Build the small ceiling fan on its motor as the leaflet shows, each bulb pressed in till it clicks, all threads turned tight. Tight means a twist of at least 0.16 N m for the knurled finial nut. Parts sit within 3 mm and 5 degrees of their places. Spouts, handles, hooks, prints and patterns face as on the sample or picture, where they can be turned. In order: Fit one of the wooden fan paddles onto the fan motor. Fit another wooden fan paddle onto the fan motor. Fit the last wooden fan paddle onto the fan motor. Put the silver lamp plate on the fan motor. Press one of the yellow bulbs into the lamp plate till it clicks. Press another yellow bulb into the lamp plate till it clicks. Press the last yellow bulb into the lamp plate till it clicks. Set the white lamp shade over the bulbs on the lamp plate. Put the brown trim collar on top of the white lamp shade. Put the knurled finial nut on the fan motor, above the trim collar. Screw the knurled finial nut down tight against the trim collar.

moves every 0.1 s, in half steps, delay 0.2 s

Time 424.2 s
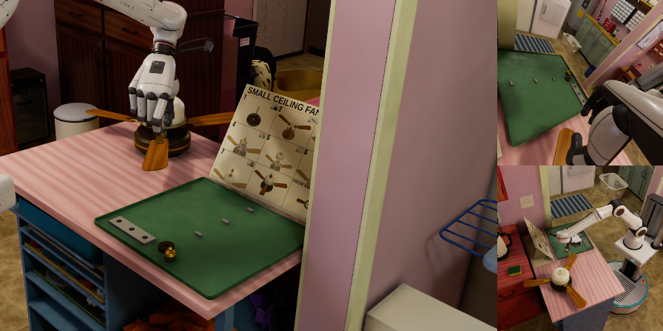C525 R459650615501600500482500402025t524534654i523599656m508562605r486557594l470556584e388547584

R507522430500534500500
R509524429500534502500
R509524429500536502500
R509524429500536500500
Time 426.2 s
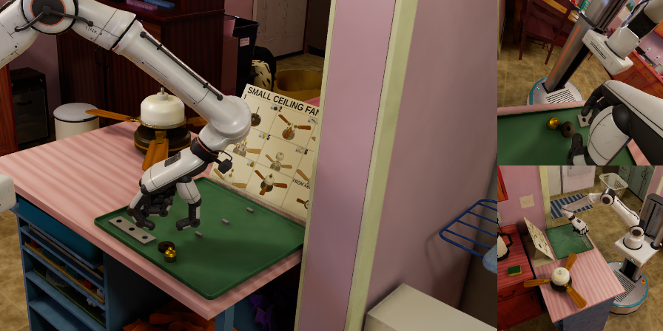C525 R469678541500600500400500493025t523534654i523599656m508562605r486557594l470556584e414557545

hold
R498498500
R498500500
R500512500
R500528502498500500500
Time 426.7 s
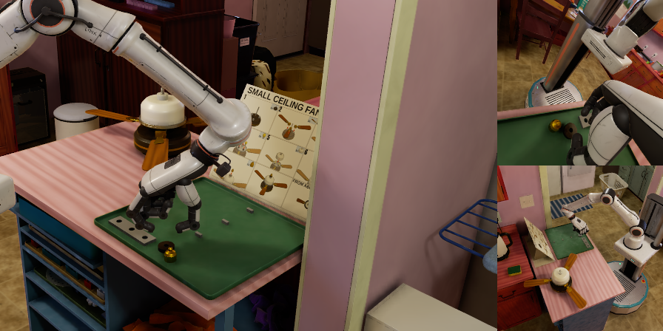C525 R469678540500600500400500494025t523534654i523599656m508562605r486557594l470556584e415558544

R500538502
R500540502
R498536500500498498500
R498524500
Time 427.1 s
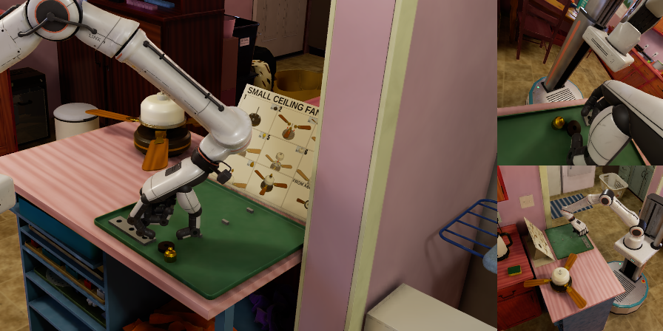C525 R469684541500600499400500494025t523534654i523599656m508562605r486557594l470556584e417561545

R496512500
R498502500
hold
Rt501504500i500498501
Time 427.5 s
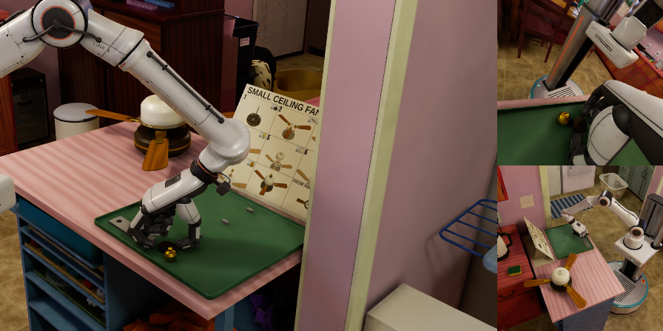C525 R469690541500600499400500493025t523534654i524599655m508562605r486557594l470556584e419563545

Rt501509500i501493501
Rt501513500i501489501
Ri501489501
Rt500496500i500501501
Rt500497498i500499499m500500498r500500498l500500499
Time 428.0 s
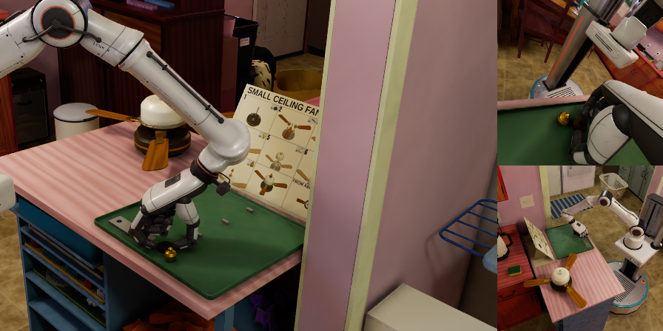C525 R469690540500600499400500494015t524542655i524594656m508562605r486557594l470556584e418563545

Rt500499498i500498498m501500495r500500496l501500496
Rt500504498i500496499r500500496
Rm500500495r500500496l501501496
Rm500500496r500500496l501501496
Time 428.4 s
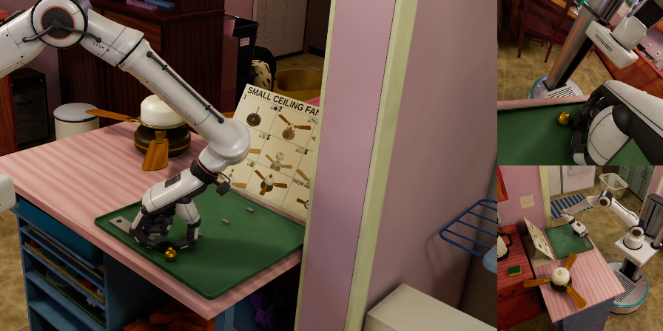C525 R469690540500600499400500493017t524539654i524593655m509562603r486557592l470556583e419564545

Rm500500496r500501496
Rm500500496r500501496l500501497
R498492500m500500496r500501496l500501497
R498484500m500501496
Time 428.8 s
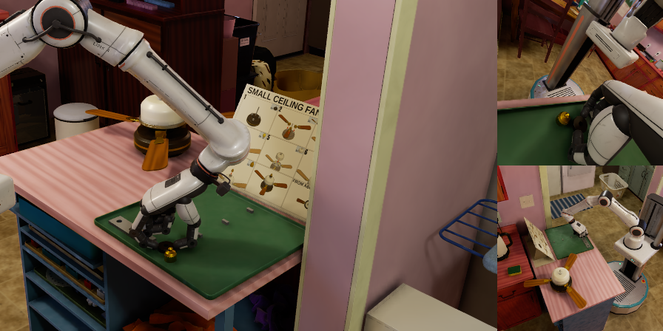C525 R469690540500600499400500493016t524540654i524592655m509562597r486557586l470557577e419563545

R498478500t501503500r499501498l500501498
R498472502i501496499m500501498r499502498
R498458504
R497446506500498500500
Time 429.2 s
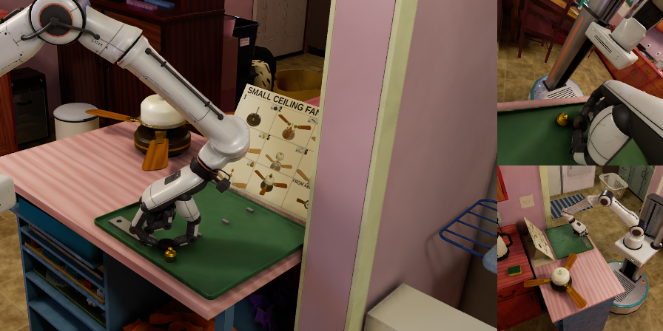C525 R469687540501600499400501493016t524540654i524593656m509563592r486558583l470558575e417562545

R497448510500496500500
R497464512500494500500
R497482508
hold
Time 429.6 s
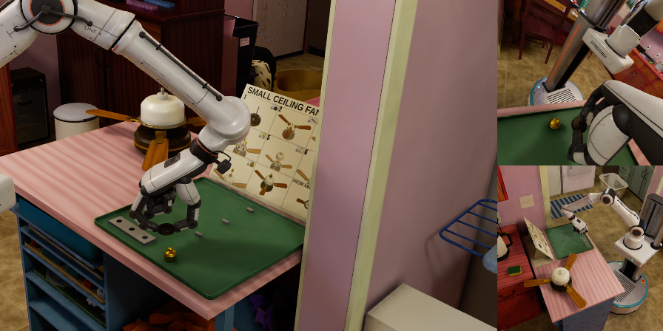C525 R469676542501600500400501491017t524540655i525592656m509563591r486560582l469559574e413556546

hold
hold
hold
R496498502
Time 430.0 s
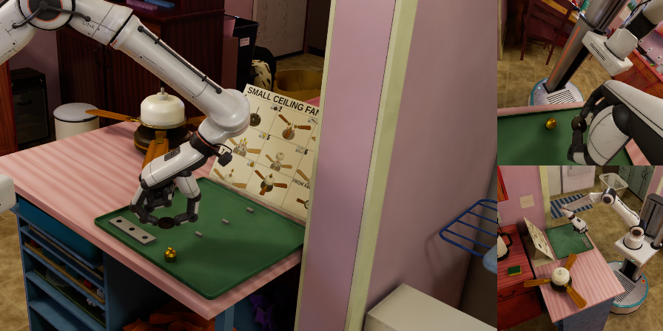C525 R469675543501600499400501490017t524540655i525592656m509563591r486560582l469559574e413556546

hold
hold
hold
R497494514500494500500
R493488529500486500500
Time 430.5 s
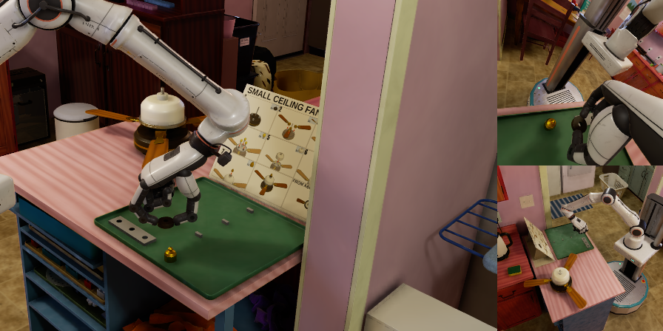C525 R468675543501600499400501490017t524540655i525592656m509563591r486560582l469559574e413556546

R491482549500478500500
R490478563500470500500
R489476571498466500500
R486476575498466500500
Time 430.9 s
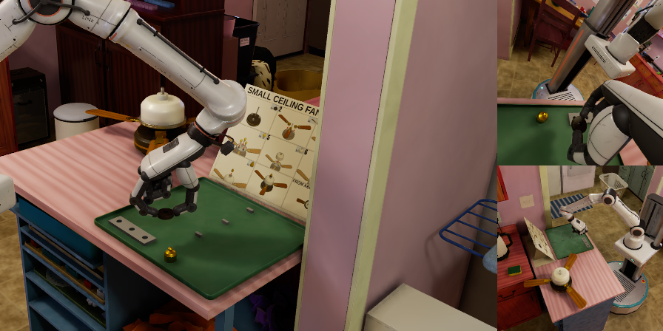C525 R467672551501600500403501477017t524540655i525592656m509563591r486560582l469559574e411554550

R486474575500466502500
R486474575500464502500
R486476575500464500500
R484474577500464500500
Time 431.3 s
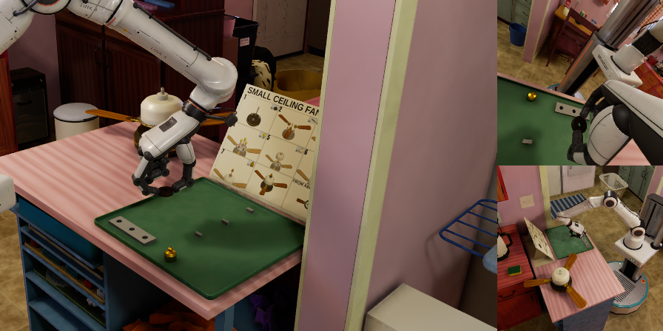C525 R465666569501600499414500449017t524540655i525592656m509563591r486560582l469559574e405551562

R486474575500464500500
R489474573502464500500
R486474575502464500500
R486474575500464500500
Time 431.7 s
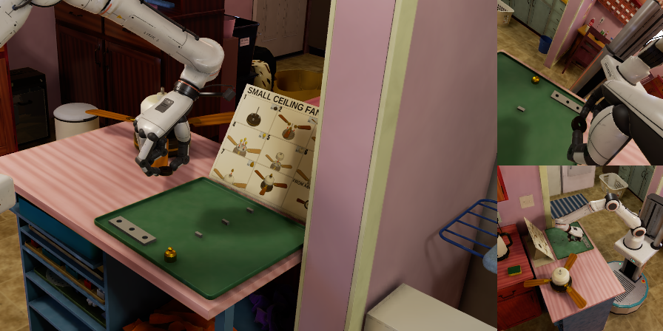C525 R463662585500600499429500429017t524540655i525592656m509563591r486560582l469559574e401550569

R486474575500464500500
R488474575500466500500
R488474575500464498500
R487476573502464498500
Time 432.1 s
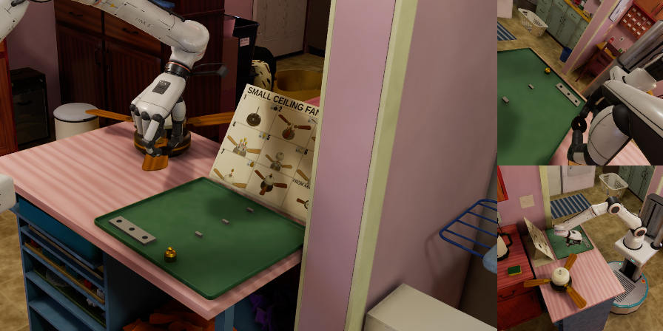C525 R460656602500600499451499413017t524540655i525592656m509563591r486560582l469559574e396549577

R487474573502464500500
R489474573500464500500
R489476573500466500500
R486474575502466498500
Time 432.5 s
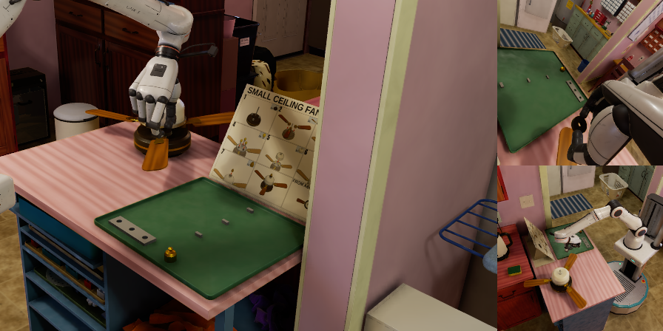C525 R458650621500600499481499402017t524540655i525592656m509563591r486560582l469559574e389550586

R487474573502464498500
R486474575502462500500
R489474573500464500500
R489474573502464498500
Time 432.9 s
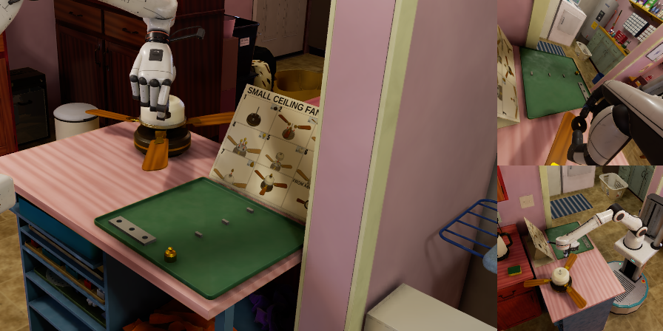C525 R455645638500600499509499400017t524540655i525592656m509563591r486560582l469559574e385552593

R489474573502464498500
R488474575502464498500
R488474575502464500500
R489474573502464500500
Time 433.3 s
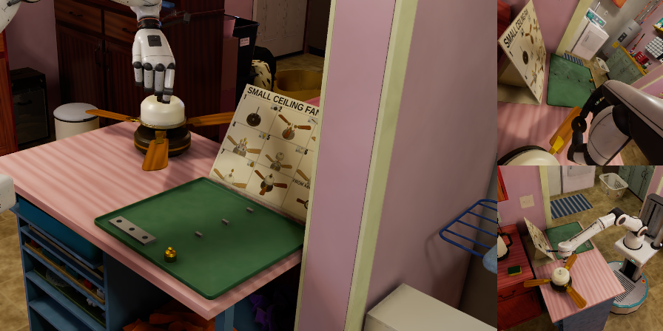C525 R453640652501600499533499405017t524540655i525592656m509563591r486560582l469559574e381554597

R489474571502464498500
R489476573502466498500
R491484569502468498500
R492496561504470500500
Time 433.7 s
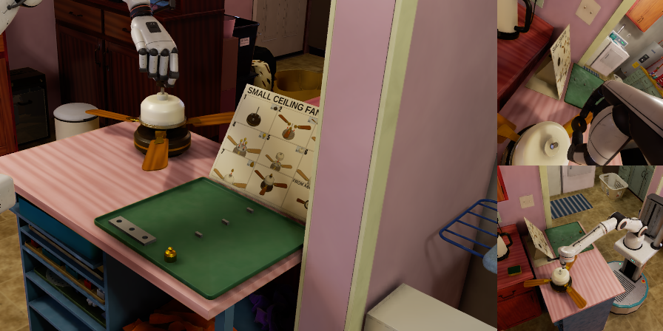C525 R450634671501600499560499420017t524540655i525592656m509563591r486560582l469559574e377559604

R494512538504480500500
R499524514504492498500
R502518502
R500504498
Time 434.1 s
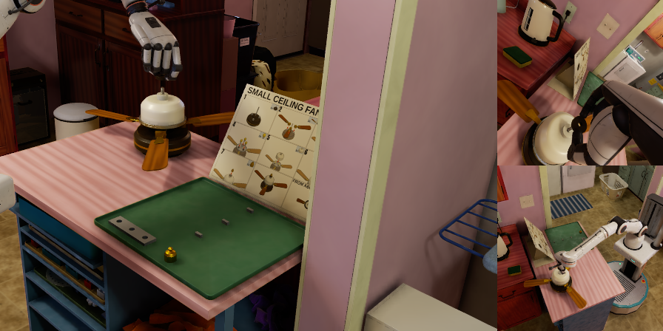C525 R449635681501600499571499430017t524540655i525592656m509563591r486560582l469559574e376562607

hold
hold
R500500498500500500500
hold
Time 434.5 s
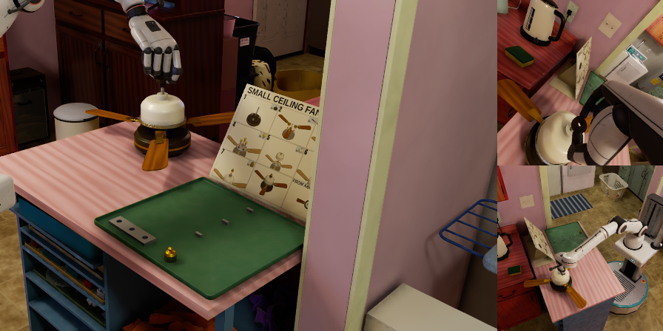C525 R449637681501600501571500430017t524540655i525592656m509563591r486560582l469559574e376562607

R498504496
R501514492
R501522492
R501522494
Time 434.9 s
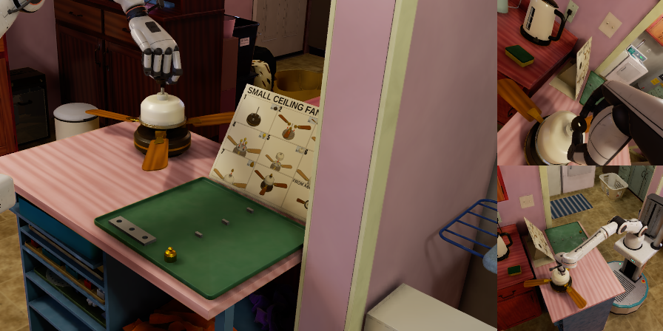C525 R449639680501600500571499430017t524540655i525592656m509563591r486560582l469559574e376562607

R498520496
R500520498
R500516498
R500514498
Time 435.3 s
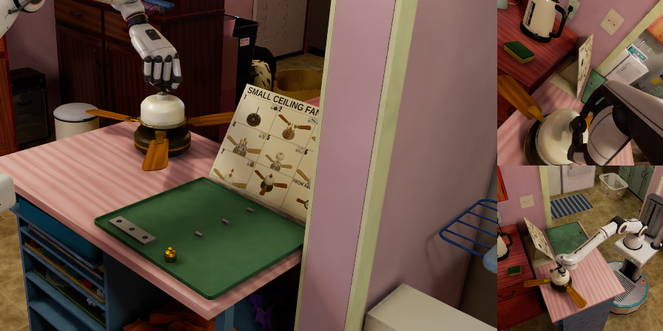C525 R449644680501600500571499430017t524540655i525592656m509563591r486560582l469559574e376562607

R498510498
R498506498
hold
hold
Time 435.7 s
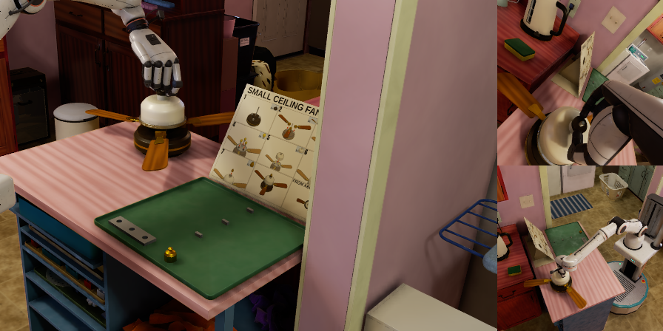C525 R449646680501600501571499430017t524540655i525592656m509563591r486560582l469559574e376563608

Rt500502500i500498500
Rt500500501i500499500
Rt500499500i500501500
Rt500498500i500502500
Rt500498500i500503500
Rt500497500i500503500
Rt500497500i500503500m500500501r500500501l500500501
Ri499503500m500499507r500499503l500499502
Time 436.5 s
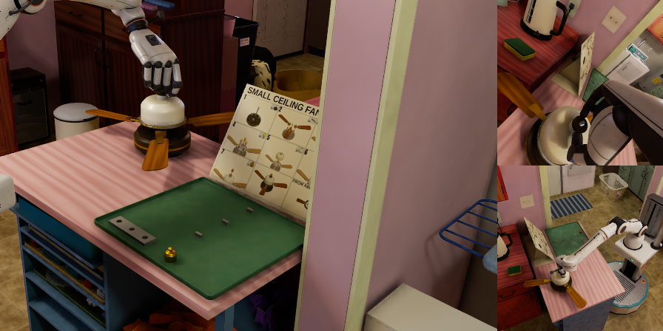C525 R449647680501600501571499430020t524538655i525594656m509563591r486560582l469559574e376563608

Rt499499500m500500509r501496505l501496505
Rm500500509r500498508l501497505
Rm500500507l501498505
Rm500499505r500501505
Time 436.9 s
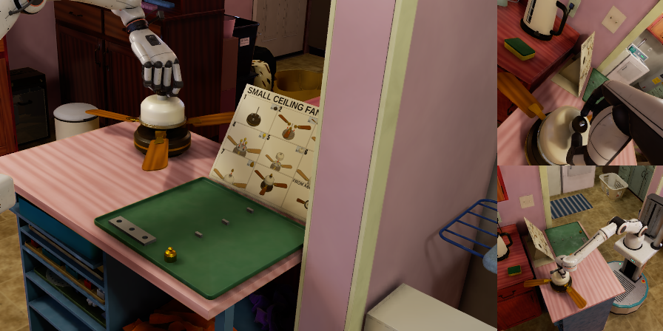C525 R449647680501600501571499430024t524535655i524598656m509562597r486558585l469557576e376563608

Rr500500503l501500502
Rr500500503l501500503
hold
hold
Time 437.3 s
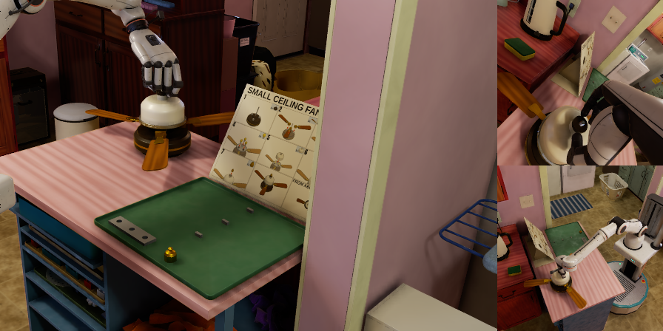C525 R449647680501600501571499430024t523535655i524598656m509562605r486557593l470555582e376563608

R500498496l500501501
R502498496
hold
R500498496
hold
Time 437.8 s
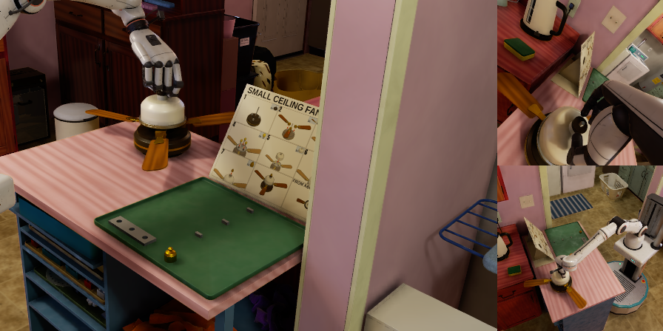C525 R450647680501600501571499430024t523535655i524598656m509562605r486557594l470556584e376563608

hold
R500478498t501503500i500498500
R501462490t500503499
R504466458t501508498i501494498m500500497r500501497l500500497
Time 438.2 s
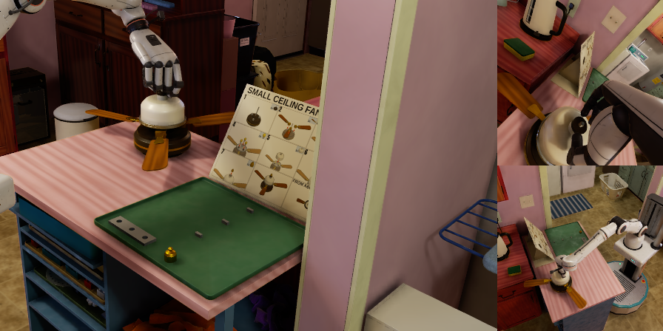C525 R450645680501600500571499430023t523535655i524598656m509562605r486557594l470556584e376562607

R512484425t500501500i500499500m500500501r499500500l501500500
R516502405t501505499i501495499m500500498r500500498l500500498
R514518397t500497501i500501501m500500502r500500502l500500502
R515526395498498500500i500501501
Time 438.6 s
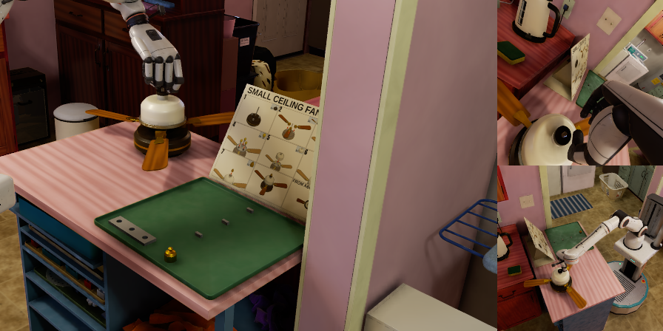C525 R452641666501600501572500430017t524540654i524594656m509562604r486557593l470556583e375550597

R515524395
R515524393t500499500
R517524395
R517526393
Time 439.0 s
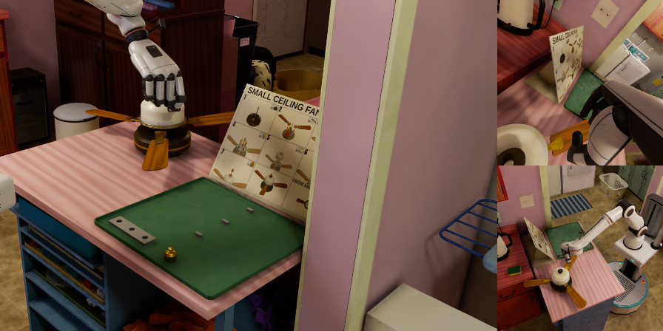C525 R455647646501600501572500431019t524538655i524595656m509562605r486557594l469556585e374542587

R515526393
R514524397498500500500
R515524395
R517524395
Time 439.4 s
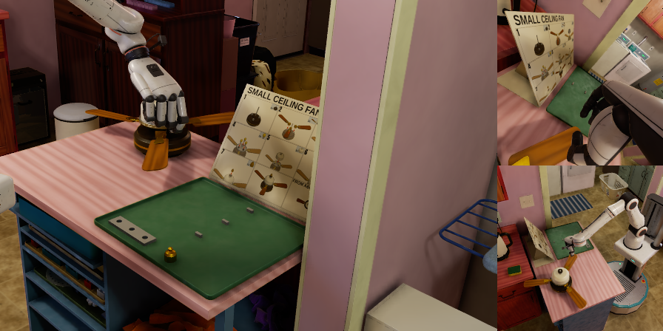C525 R459654619501600501573500431019t524538654i524595657m509562605r486557594l469556585e372534573

R517524393
R515524395
R515524395
R517524395
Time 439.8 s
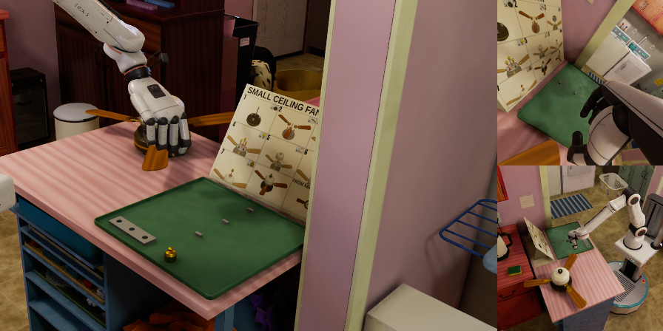C525 R463659596500600501573500431019t524538654i524595657m509562605r486557594l469556585e372531564

R517524395498498498500
R516524397
R516526397
R517524395
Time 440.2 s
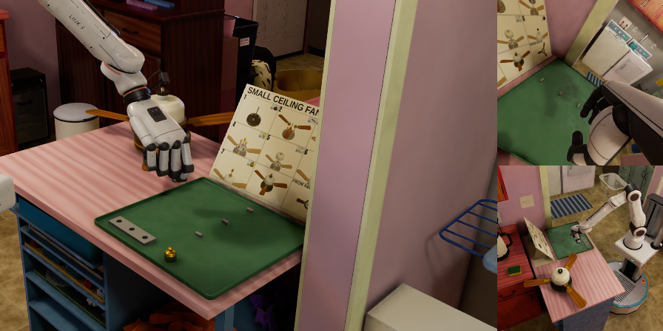C525 R466665573500600501574501432019t524538654i524595657m509562605r486557594l469556585e372529556

R516524397
R518524397
R518524397
R516522401496500498500
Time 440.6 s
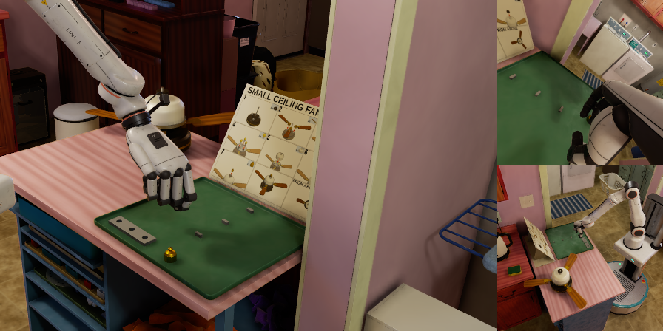C525 R469672550500600501574501432019t524538654i524595657m509562605r486557594l469556585e375529550

R515520409
R513516431
R508508457
R504502480
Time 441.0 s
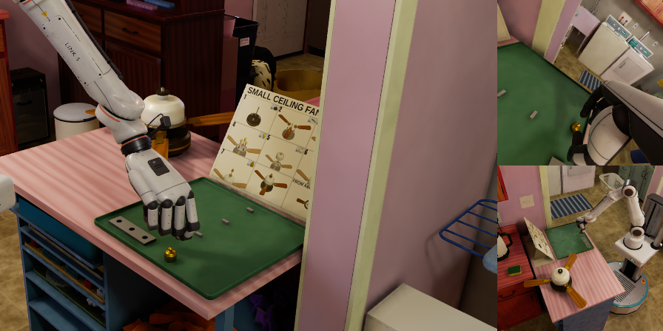C525 R472676532500600501574501433019t524538654i524595657m509562605r486557594l469556585e379530545

hold
R502498500498500500500
hold
hold
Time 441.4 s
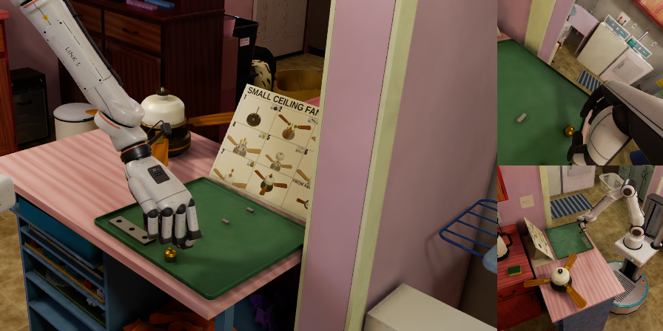C525 R473677528500600500574500433019t524538654i524595657m509562605r486557594l469556585e381531543

hold
hold
R498498502
R498498504
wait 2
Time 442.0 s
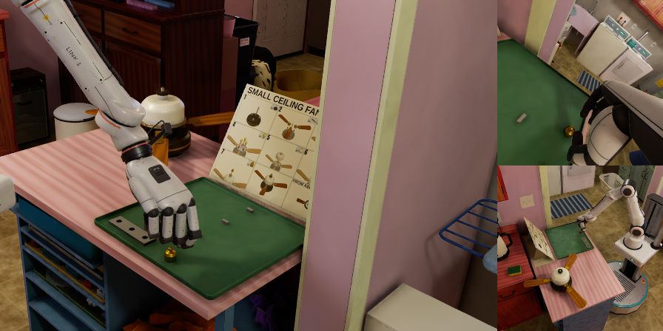C525 R473677528500600500574500433019t524538654i524595657m509562605r486557594l469556585e381531543

hold
R498514500
R498530502
R498542502
R498544502
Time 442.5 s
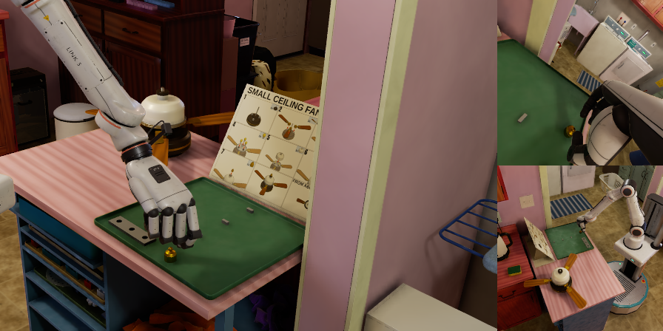C525 R473679529500600500574500433019t524538654i524595657m509562605r486557594l469556585e384533544

R496538502
R498528502
hold
R498502500
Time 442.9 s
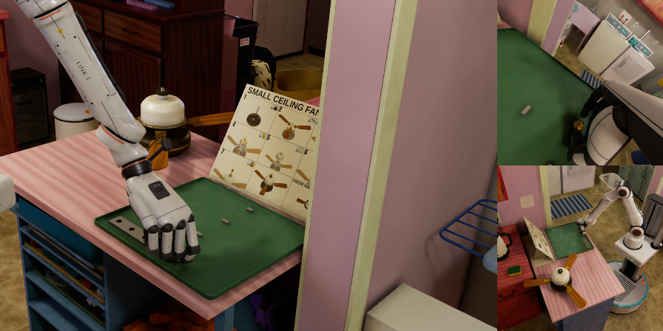C525 R473688529500600500574500433019t524538654i524595657m509562605r486557594l469556585e391536544

hold
Rt500504500i500497500
Rt501509500i501492500
Rt500512500i501488500
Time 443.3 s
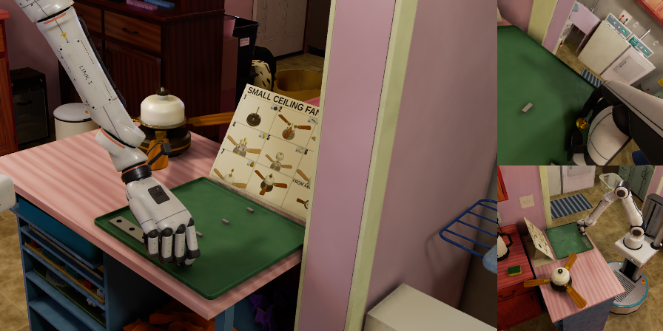C525 R473689529500600500574500433019t524538654i524595656m509562605r486557594l469556585e391536544

Ri501489500
Rt500495500i500500499
Rt500497498i500499498m500500498r500500498l501500499
Rt501501497i501497497m500499495r500500496l501501496
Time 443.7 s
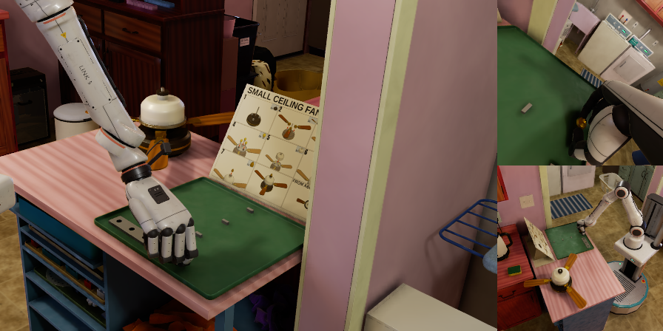C525 R473689529501600500574499433008t524545656i525587658m509562605r486557594l469556585e391536544

Ri501496498r500500496
Rt501506498i501494498m500500495r500500496l501501496
Rm500500495r500500496l501501497
Rr500500496l501501497
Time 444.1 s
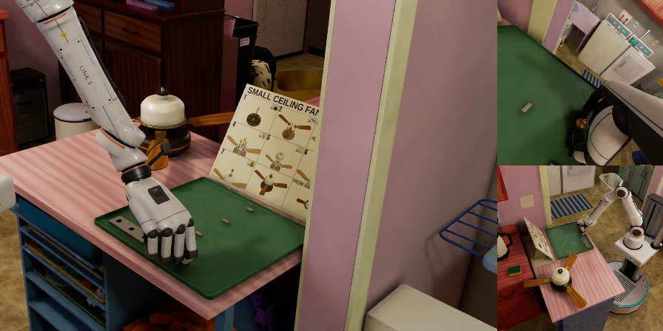C525 R473689529500600500574500433009t524543653i525586656m509561601r486557591l470557581e391537544

Rt500505499i501494498m500500496r500501496l500501497
Rm500500496r500501496l500500497
Rm500500496r500501496l500501497
R500490500m500501496r499501496l500501497
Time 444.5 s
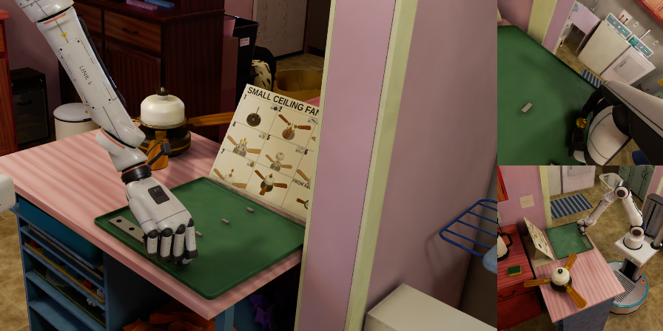C525 R473689529500600500574500433008t525544654i525585656m509561595r486558585l470558577e391537544

R498482500
R498476500m500502498r499501497l500501498
R498474502
R498460504500498500500m500502499r500502498
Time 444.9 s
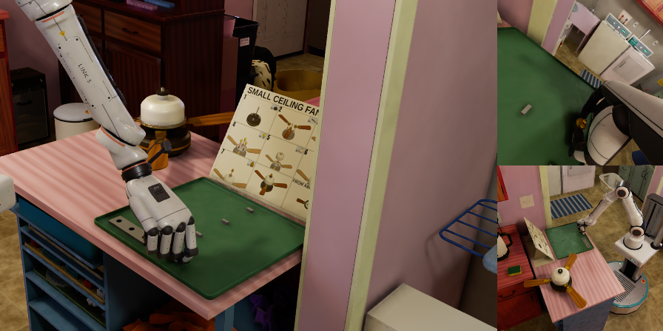C525 R473687529501600500574499432009t524544654i525585656m509562591r486559581l469559574e388535544

R497446508500496500500
R497448514500496500500
R496464516500496500500
R497482510
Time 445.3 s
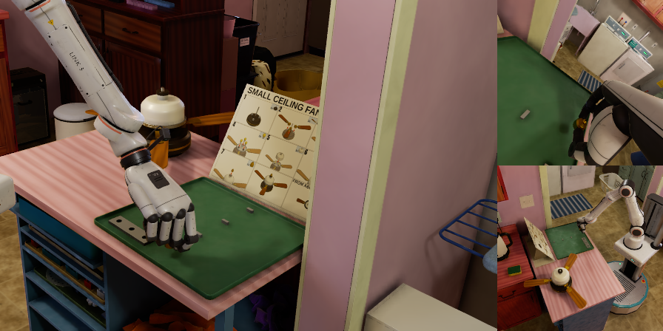C525 R473677530501600500575499434010t524544654i525585656m509564589r486560579l469560572e380531544

R498496504502498502500
hold
hold
R496492518500494500500
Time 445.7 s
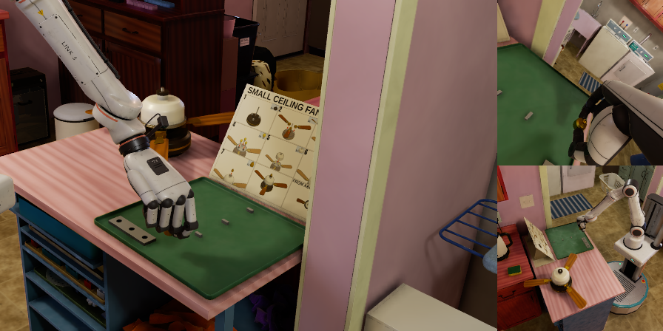C525 R472674532500600500576500435010t524544654i525585656m509564589r486560579l469560572e378530544

R494486538500486498500
R490478563498476498500
R485474585498470500500
R484470597500466500500
